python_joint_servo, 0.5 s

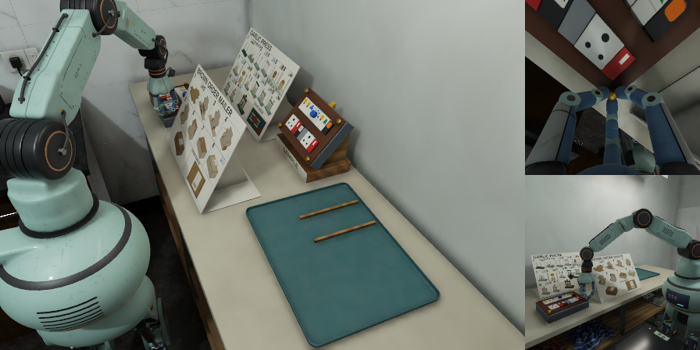R joints 27 55 71 3 49 128, 556 -291 65, 2 -1 -100, -92 -39 -2, 9, tips 0 -14 146, 12 6 146, -10 5 146. Torso joints 317. Base. Camera -743 -241 792, 73 -24 -64, -32 -95 0
arm.servo_j([0.475, 0.953, 1.241, 0.046, 0.854, 2.236])
arm.gripper.move(0.009)
arm.move_thumb(0.000, -0.014, 0.146)
arm.move_index(0.012, 0.006, 0.146)
arm.move_middle(-0.010, 0.005, 0.146)
torso.move(0.317)
base.move(0.000, 0.000, 0.000)

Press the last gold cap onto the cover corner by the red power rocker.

arm.servo_j([0.475, 0.956, 1.246, 0.047, 0.843, 2.234])
arm.gripper.move(0.000)
arm.move_thumb(0.000, -0.004, 0.141)
arm.move_index(0.000, -0.002, 0.139)
arm.move_middle(0.001, -0.002, 0.140)
